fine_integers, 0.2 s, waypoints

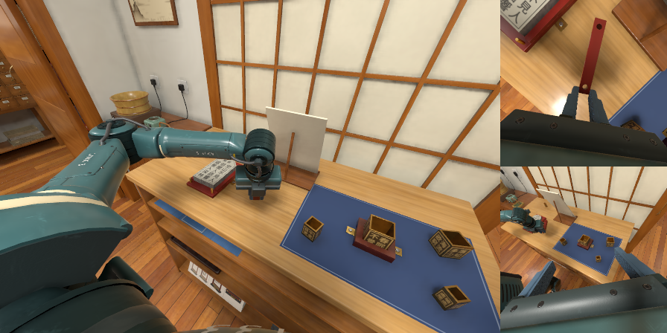R 287 -255 398, 64 44 -63, 61 -79 7, 110. L 442 236 74, 25 17 -95, 54 -84 -1, 19. Base. Head 32 36. Camera 103 46 465, 68 43 -59, 53 -85 0
28651,-25488,39828,-24955,-8928,-12258,11000,44175,23622,7426,-28979,-8443,-4440,1932,0,0,0,5599,6348

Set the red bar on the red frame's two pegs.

28673,-25522,39808,-24956,-8925,-12258,11000,43819,25332,7325,-27920,-10854,-4270,0,-5,12,0,5595,6347
